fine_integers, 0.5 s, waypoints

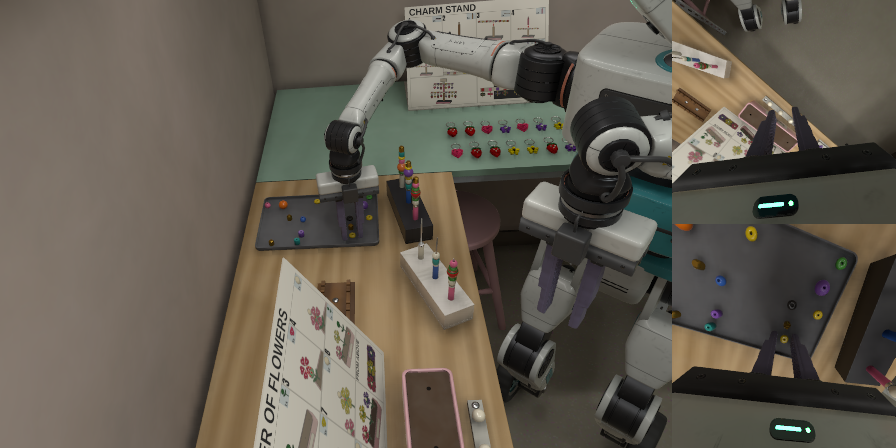R 340 -508 17, 0 0 -100, -76 65 0, 26. L 520 20 298, 0 0 -100, 0 100 0, 30. Base. Camera 1020 138 864, -53 -54 -66, -66 75 -9
34045,-50763,1709,-13088,28522,8,2551,51973,2009,29809,23,-31415,-45,3030,0,0,0

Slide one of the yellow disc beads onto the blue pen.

34046,-50766,2007,-13288,28450,42,0,51959,2036,29824,22,-31416,7,3030,67,-9,-1
